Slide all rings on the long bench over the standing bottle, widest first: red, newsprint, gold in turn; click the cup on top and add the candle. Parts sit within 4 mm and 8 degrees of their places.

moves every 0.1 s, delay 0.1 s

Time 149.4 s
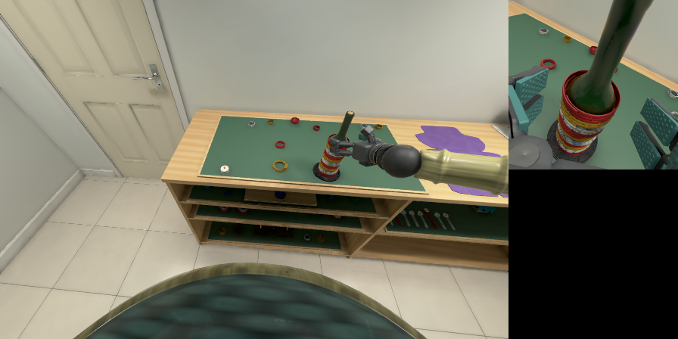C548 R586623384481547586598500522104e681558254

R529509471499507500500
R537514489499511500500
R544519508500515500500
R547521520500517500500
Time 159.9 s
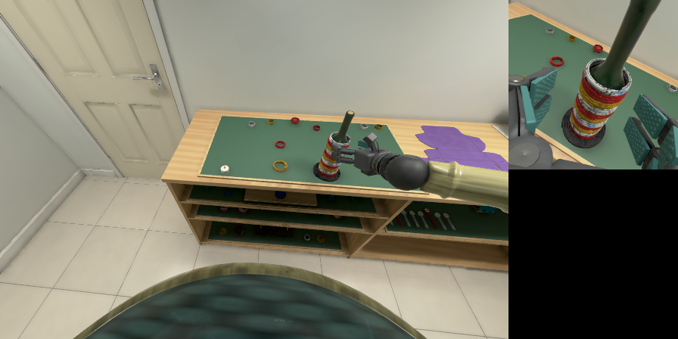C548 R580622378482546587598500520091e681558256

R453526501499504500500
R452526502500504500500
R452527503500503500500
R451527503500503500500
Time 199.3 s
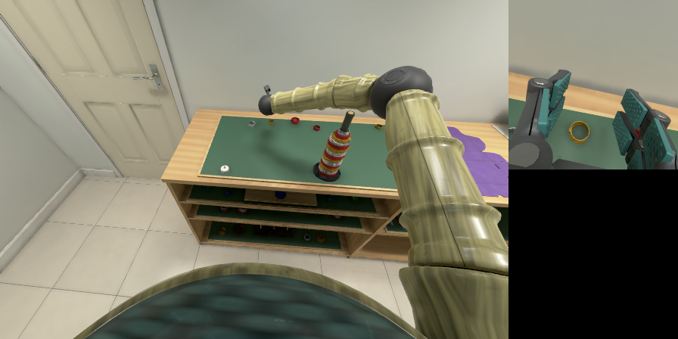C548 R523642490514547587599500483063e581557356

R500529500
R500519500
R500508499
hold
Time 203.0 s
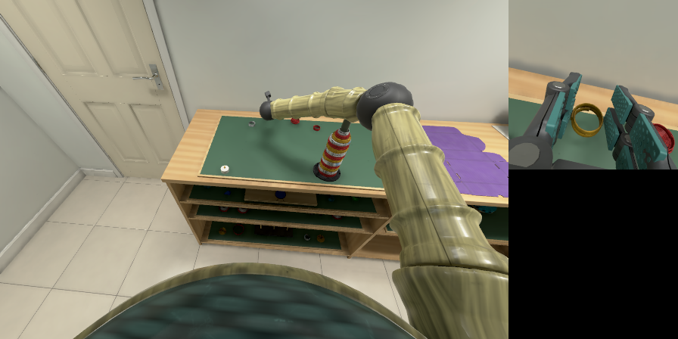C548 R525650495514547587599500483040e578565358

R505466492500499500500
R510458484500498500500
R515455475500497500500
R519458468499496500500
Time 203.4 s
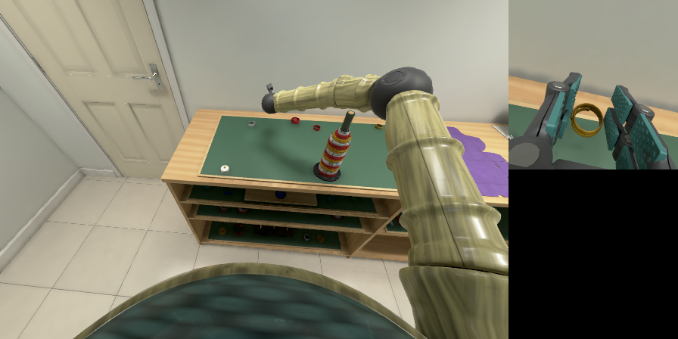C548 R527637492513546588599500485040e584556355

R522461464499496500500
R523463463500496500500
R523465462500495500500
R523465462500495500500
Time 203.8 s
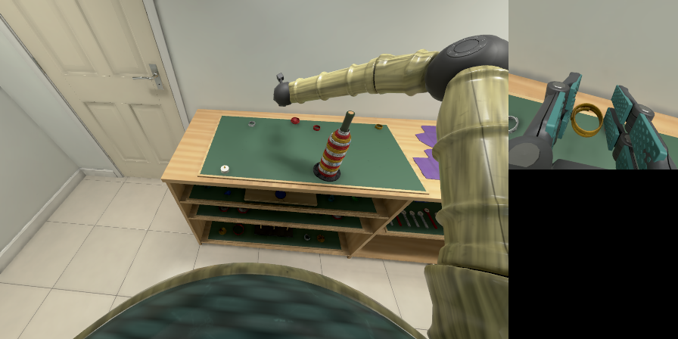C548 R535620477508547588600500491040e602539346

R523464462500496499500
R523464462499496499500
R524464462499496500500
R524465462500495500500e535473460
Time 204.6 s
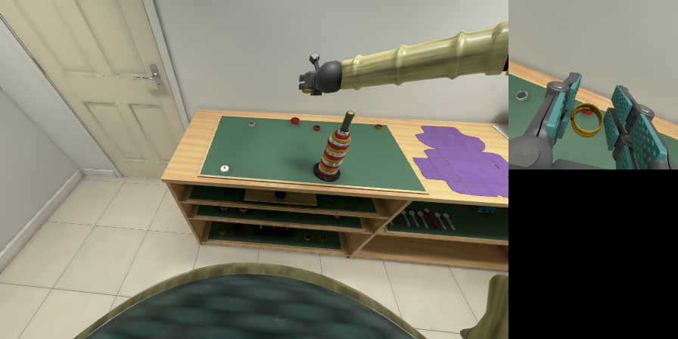C548 R555590444497547588600500504040e634517314

R528481455500495500500
R529488453499495500500
R529497452499494500500
R529502452500494500500
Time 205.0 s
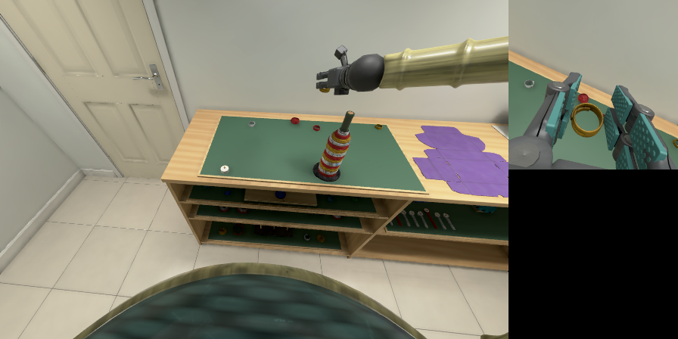C548 R567582425490547588599500511040e651515292

R528505454500495500500
R526506458499495500500
R519506467499496500500
R513506477500497500500
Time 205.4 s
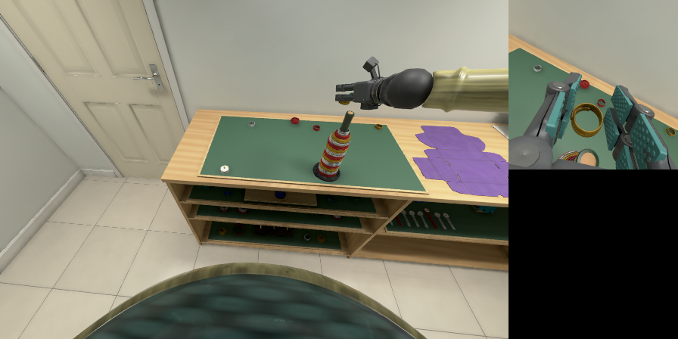C548 R578583406483547587598500519040e666523270

R507507488
R503506497
R500503500499500499500
R499501500
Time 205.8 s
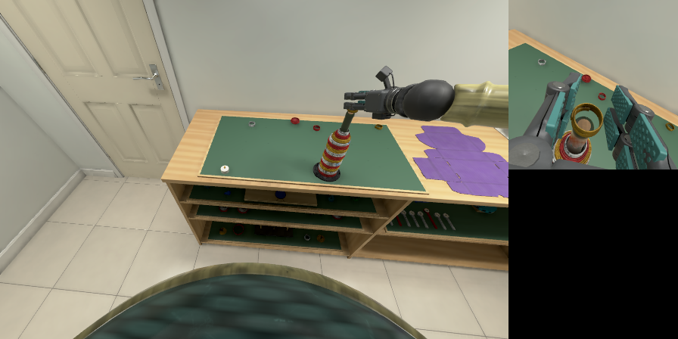C548 R583586399480547586598500522040e671528262

R499499499
hold
R499500500
hold
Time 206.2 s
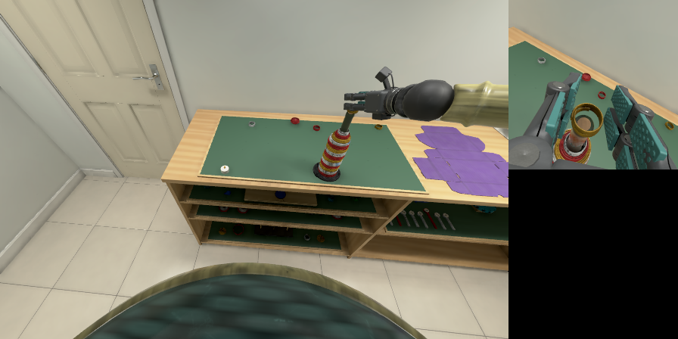C548 R583586399481547586598500522040e671527262

hold
R499499500
hold
hold
hold
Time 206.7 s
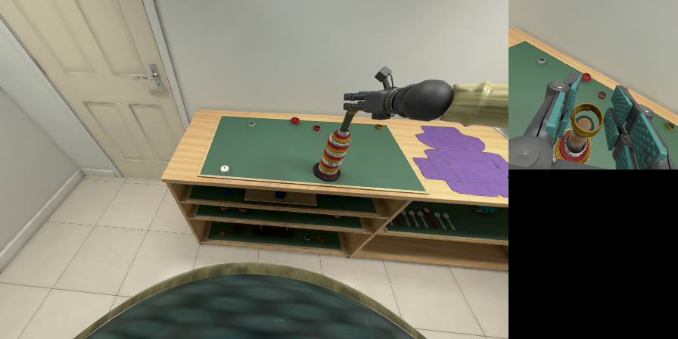C548 R582586399481547586598500522040e670527263

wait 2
R499503500
R499506500
R500507500
R500507500
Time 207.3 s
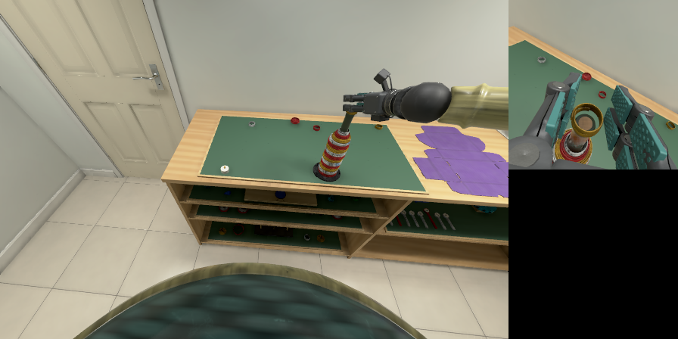C548 R583588399481547586598500522040e671529263

R499510499
R499513499
R499518500
R499523500
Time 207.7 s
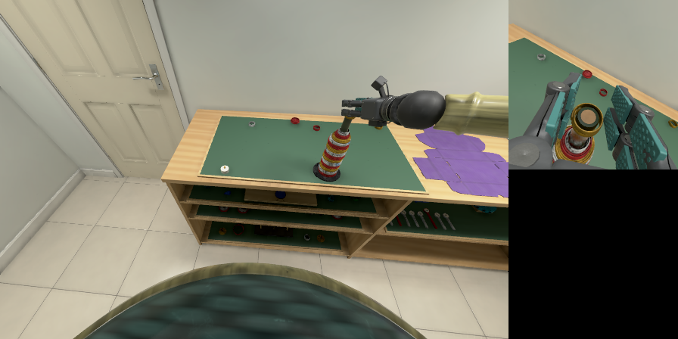C548 R583592399481547586598500522040e672531264

R499524500
R500523500
R500520500
R500515499500500500523
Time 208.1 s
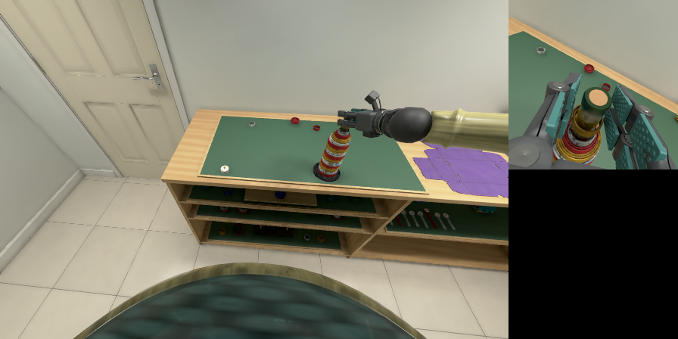C548 R582603399481547586598500522040e673537267

R499507499
hold
R499499500
hold
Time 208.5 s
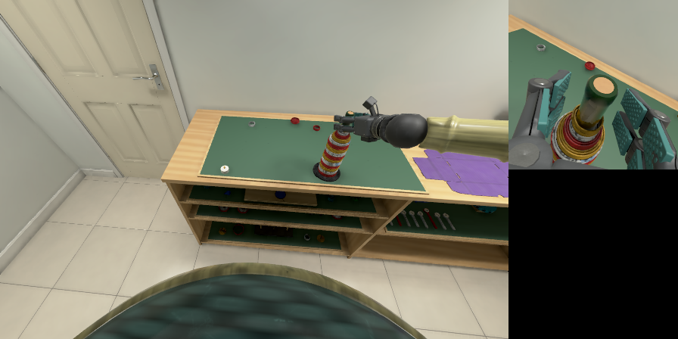C548 R583605399481547586598500522063e674540268

hold
R501500492
R503499482
R507498468
R511499457
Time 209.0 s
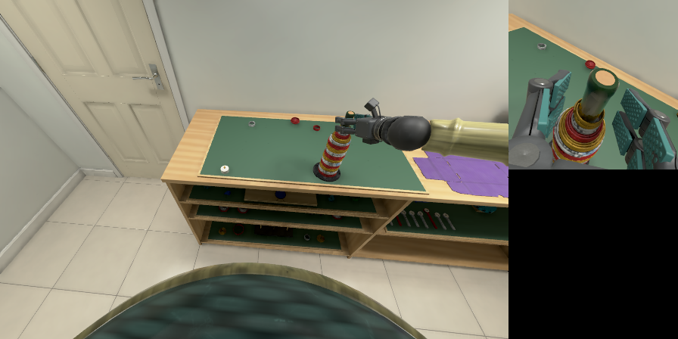C548 R583605395481547586598500522063e675541264

R514500455
R515502459
R519507469500499500500
R525512481
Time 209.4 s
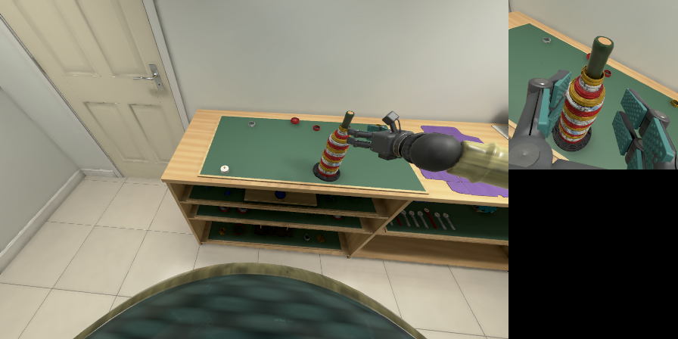C548 R589605377480547586598500522063e683556243

R531518495500498500500
R537525509500497500500
R540528520500497500500
R541529523499497500500
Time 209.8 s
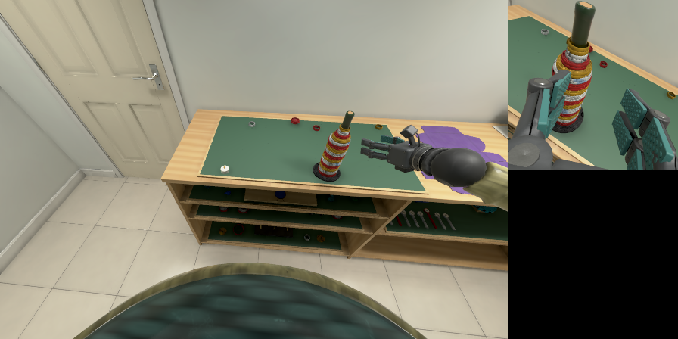C548 R601613374477546586597500525063e685581228

R537528526500497500500
R532527532500497500500
R523524535500497499500
R510519534500498499500e495452543
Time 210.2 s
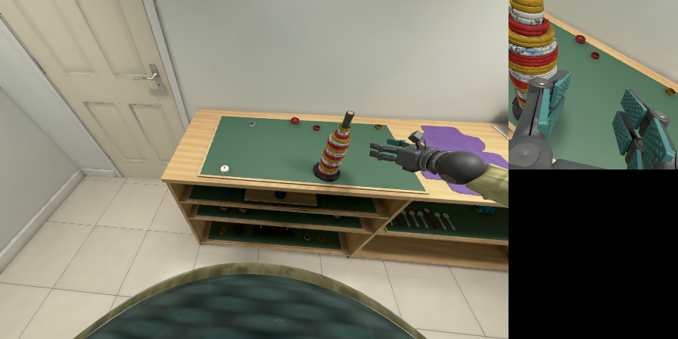C548 R618625386473547584595501530063e685575232

R500515530e493468543
R495512530500498500500
R492510531
R489510532500499500500e492495539
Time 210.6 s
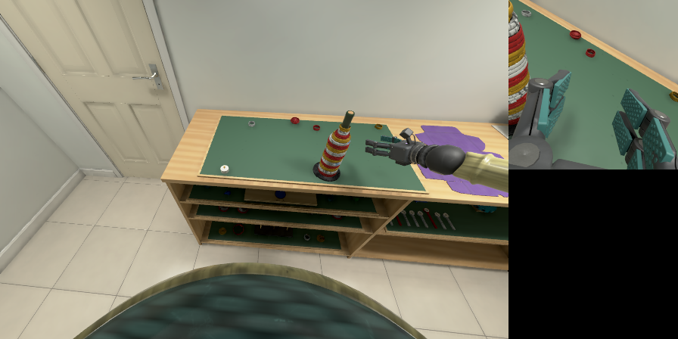C548 R621633402470547583594500534063e682559254

R487510533500499500500e490495541
R483509537500498500500
R480511542
R479511546500499500500
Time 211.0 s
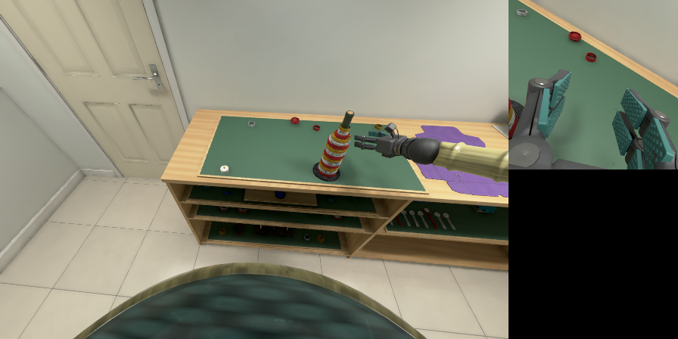C548 R615638417468547582593500536063e676559274

R480513548500498500500
R480513549
R479513550501499500500
R478512549501499500500
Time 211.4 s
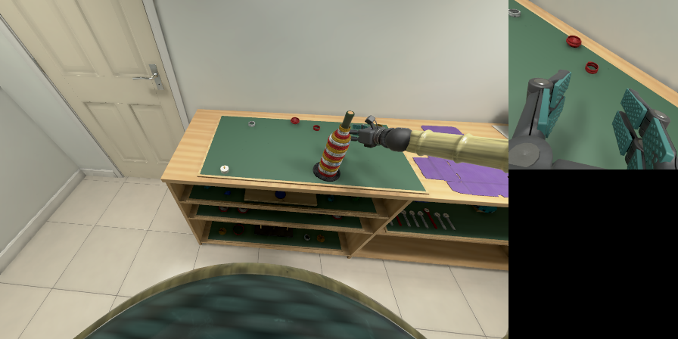C548 R608644435466547581592500539063e669562290

R478512549500499500500
R479511549500499500500
R478511549
R479509544
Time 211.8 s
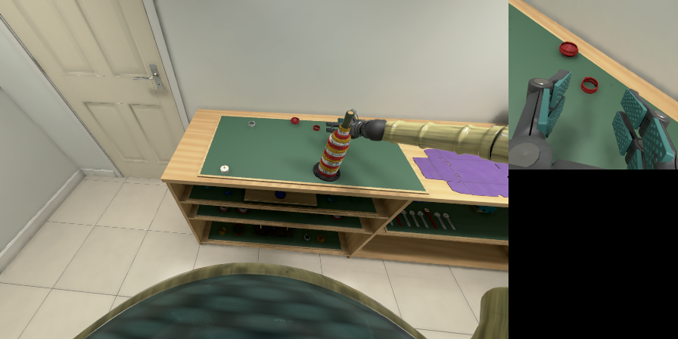C548 R599650457464547580591501541063e657567310

R481507538
R486505528
R491503519
R496501509
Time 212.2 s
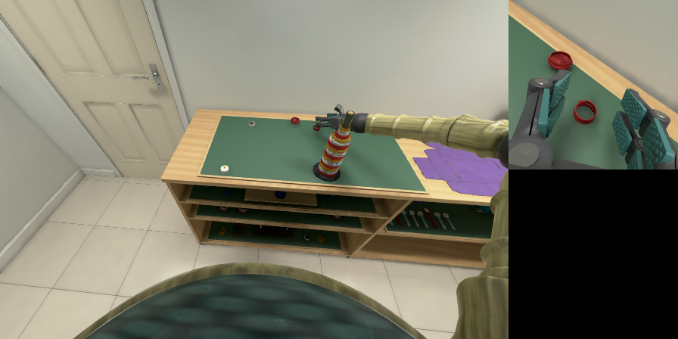C548 R592654473463547580591501541063e644570325

hold
hold
hold
R497505504
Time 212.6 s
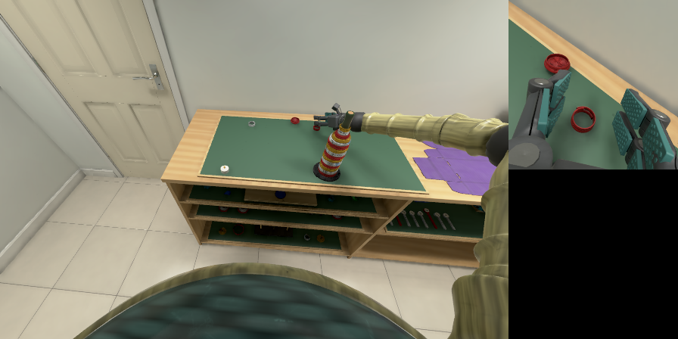C548 R591654476464547580591500541063e642571327

R495512509
R494518511
R496520509
R498518505
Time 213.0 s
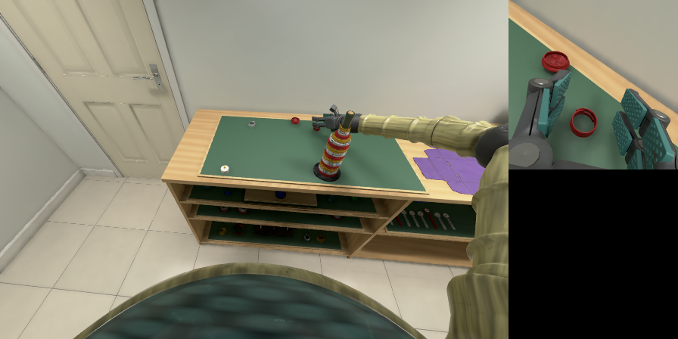C548 R589659479464547580591500541063e639575330

R499513502
R498507501
hold
hold
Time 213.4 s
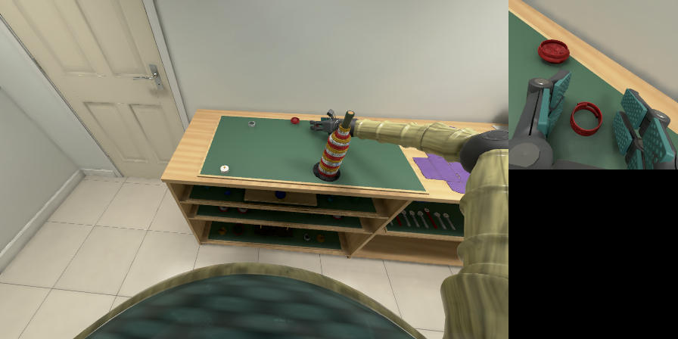C548 R588665480464547580591500541063e637581331

R499499500500500500475
hold
hold
hold
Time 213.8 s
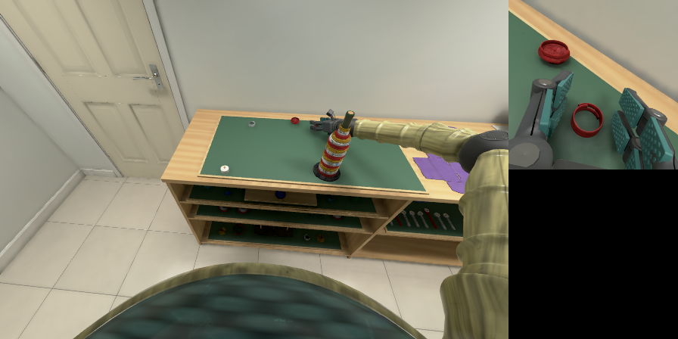C548 R588665480464547580591500541049e637581331

hold
hold
R500499500
R500492499
R499483499
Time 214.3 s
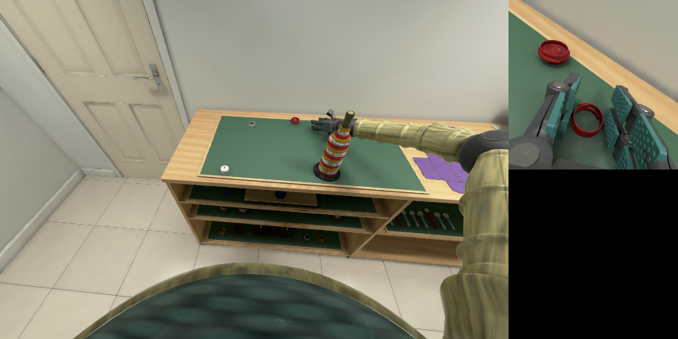C548 R588665480464547580591500541040e637581331

R499472499
R499468500
R500472500
R499482500
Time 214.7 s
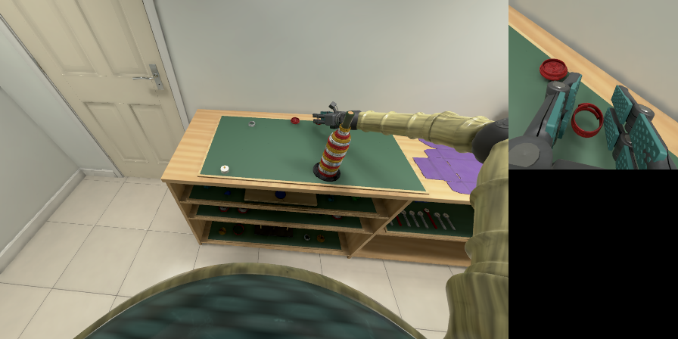C548 R588653480464547581591500541040e638572331

R500491500
hold
hold
hold
R502495493
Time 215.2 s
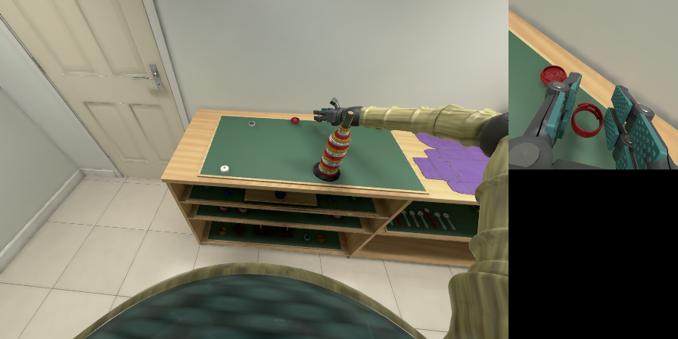C548 R588650480464547580591500541040e637567331

R505490484
R510480473
R511472465
R507463463500501500500
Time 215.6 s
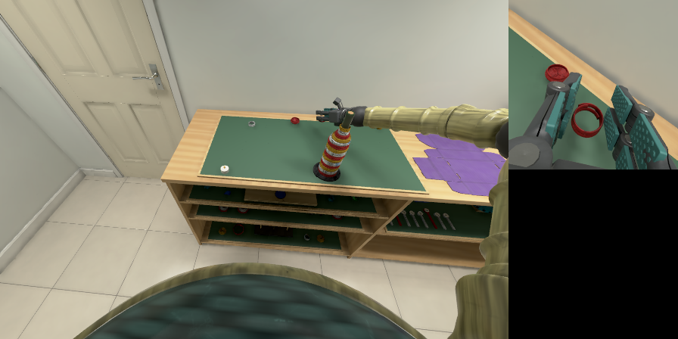C548 R591646474464547581591500541040e643564325

R501457464500502500500
R496453468500502500500
R493452470500502500500
R492451472499502500500e500448477
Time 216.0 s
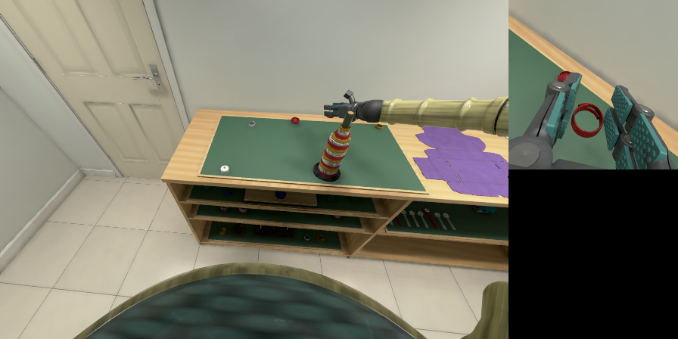C548 R592628459466546582593500538040e653549311

R493450472499502500500e496445476
R492449472500502499500
R492450472499503499500
R491450472499503500500
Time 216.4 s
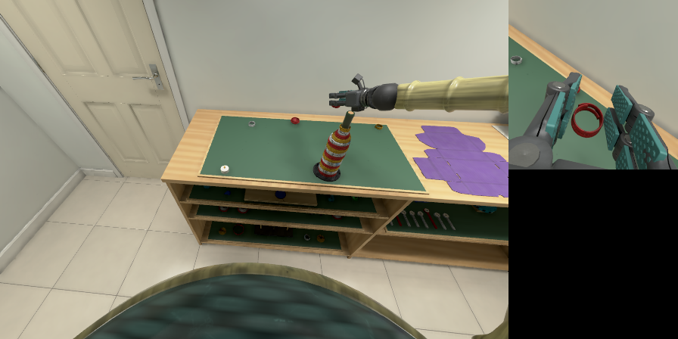C548 R589605445470546583594500534040e652524297

R490452471
R491459464500503500500
R492466457500504500500
R493479450499504500500
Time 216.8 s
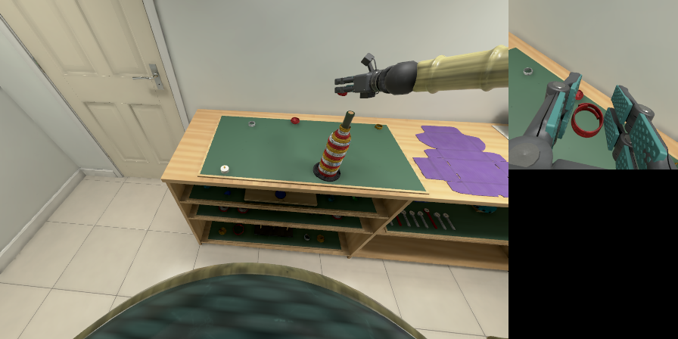C548 R586588433473546584595500531040e651511287

R494490447499504499500
R495499449499504500500
R496504453500503500500e517506468
R497507462500502500500e513507476
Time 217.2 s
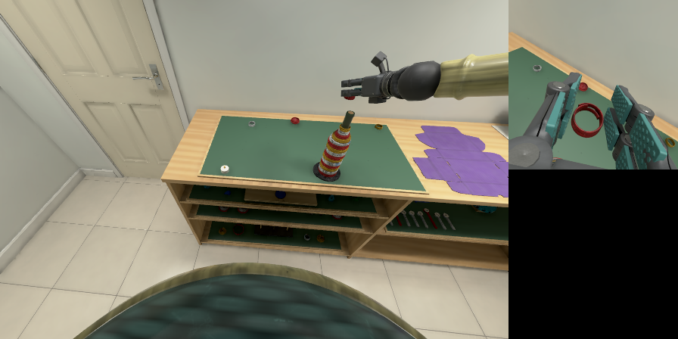C548 R583582409478547586597500524040e659508267

R497507473e510507483
R498506486499501500500e505506493
R499506496
hold
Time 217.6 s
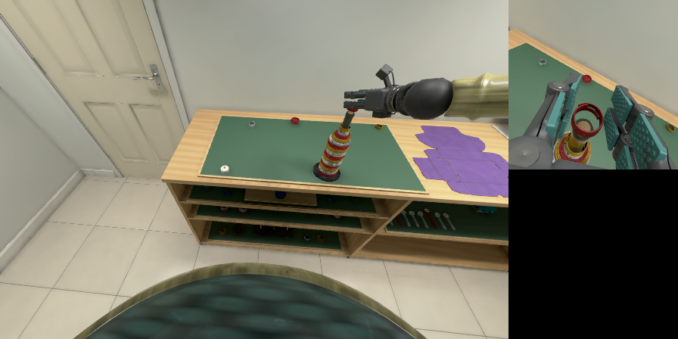C548 R582585399480547586597500523040e662511262

hold
hold
hold
hold
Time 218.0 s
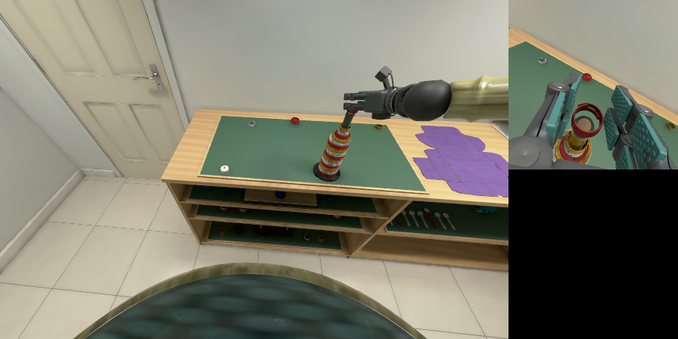C548 R582586399480547586597500522040e662511262

hold
hold
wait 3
R499503500
R499506499
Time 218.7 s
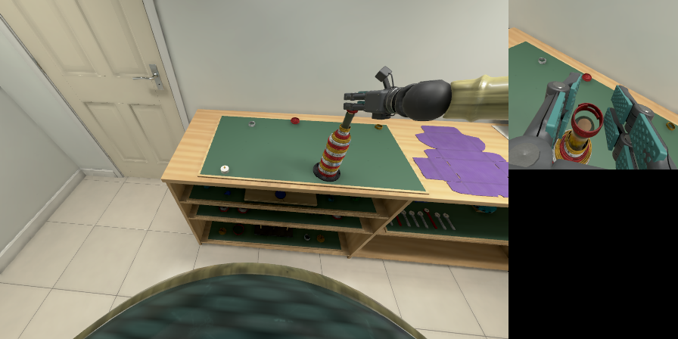C548 R582586399480547586597500522040e662512263

R500508500
R500508500
R499512500
R499516499
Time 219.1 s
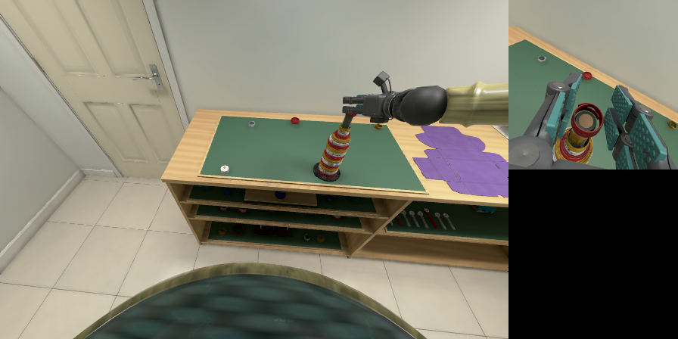C548 R583589399480547586597500522040e663514264

R500521500
R500524500
R499522500
R499517499500500500523
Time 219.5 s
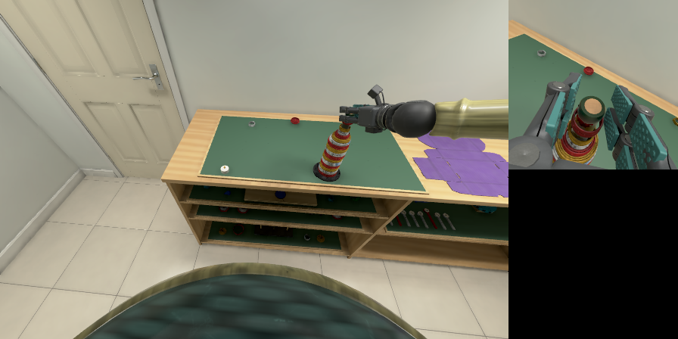C548 R583599399480547586597500522040e666521267

R499508499
hold
hold
hold
hold
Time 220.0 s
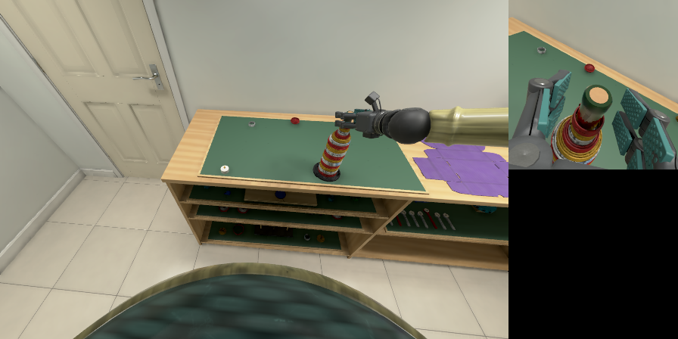C548 R583602399480547586597500522063e668525268

R501499492
R504499481
R507498469
R508498461e515511460
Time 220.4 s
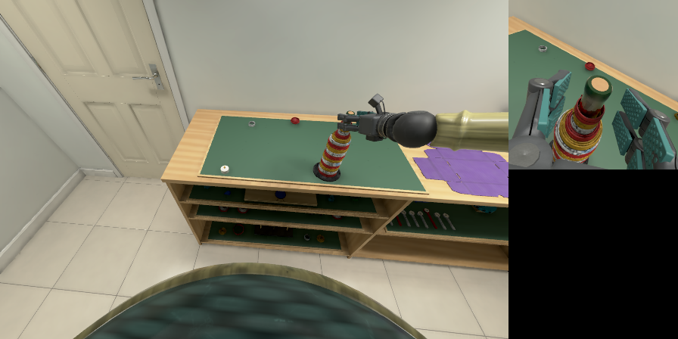C548 R584602393480547586597500522063e670526264

R505500464500501500500e512511466
R498503474500502500500e507508482
R487507493500504500500e496495512
R478511509499506500500
